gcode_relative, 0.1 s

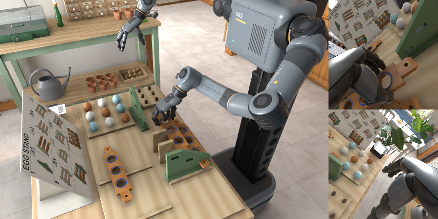R 470 -415 288, 0 0 -100, 100 0 0, 96, tips 17 -13 122, 29 106 123, 6 107 125, -18 107 121. L 486 -36 101, 0 3 -100, -100 6 0, 50, tips 16 -14 124, 27 -80 125, 6 -80 125, -14 -43 56. Base. Camera 840 681 812, -34 -69 -63, -89 45 -2

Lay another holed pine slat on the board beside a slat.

T2 G91 G1 X0.3 Y0.1 Z-0.5 A-0.1 B0.0 C-0.5 S34.7
